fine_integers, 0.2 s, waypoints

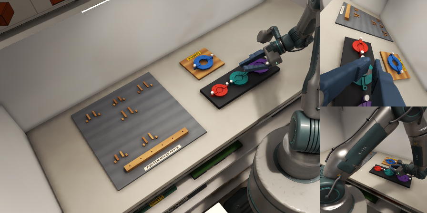R 462 -180 100, 47 74 -48, 88 -41 22, 9. Base. Camera -142 602 1074, 54 -31 -78, -60 -79 -11
46168,-17973,10028,-19505,-14294,-13348,937,0,0,0

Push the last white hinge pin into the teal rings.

46348,-20045,8995,-19596,-14287,-13368,686,-8,1,2
